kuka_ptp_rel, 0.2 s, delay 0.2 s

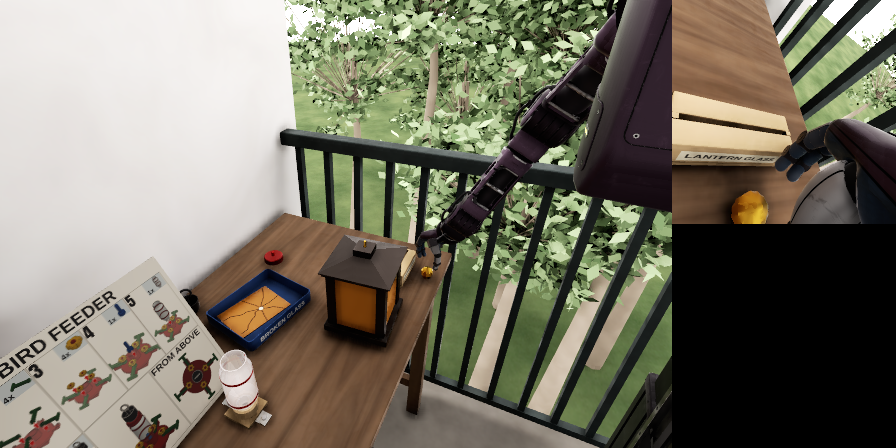R joints 28 47 -91 63 -7 -36 127, 380 -375 818, 0 0 -100, 82 -57 0, 49, tips 12 8 104, 20 70 105, 5 70 105, -9 34 56, -18 33 50. Torso joints 921. Base. Camera 131 436 1450, 47 -71 -53, -84 -54 -4

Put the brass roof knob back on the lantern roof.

PTP_REL {A1 -1.93, A2 -4.43, A3 1.58, A4 -8.43, A5 -3.59, A6 3.76, A7 2.69}
GRIP(25.8)
SET_thumb({thumb_x 0.1, thumb_y 11.8, thumb_z 0.0})
SET_index({index_x 0.0, index_y -11.8, index_z 0.0})
SET_middle({middle_x 0.0, middle_y -11.8, middle_z 0.0})
